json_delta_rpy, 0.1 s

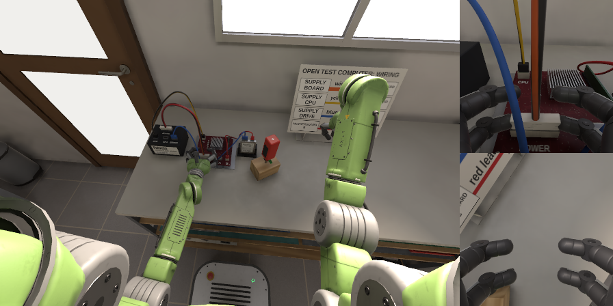R 550 -338 1081, 20 -28 -94, -82 -57 -1, 45, tips 18 -31 131, 18 30 131, -18 31 131, -18 -30 131. L 592 168 905, 95 0 -31, 0 -100 0, 31, tips 19 23 130, 18 -24 131, -18 -32 132, -18 31 131. Base. Camera 106 5 1593, 58 5 -81, 9 -100 0

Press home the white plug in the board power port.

{"right": {"grip": 0.35}, "left": {"position": {"x": -0.2, "y": 0.8, "z": -1.9}, "grip": 0.33, "thumb": {"thumb_x": 0.0, "thumb_y": 8.0, "thumb_z": 0.0}, "index": {"index_x": 0.0, "index_y": -7.9, "index_z": 0.1}, "middle": {"middle_x": 0.0, "middle_y": -6.4, "middle_z": 3.2}, "ring": {"ring_x": 0.0, "ring_y": 6.4, "ring_z": 1.9}}}
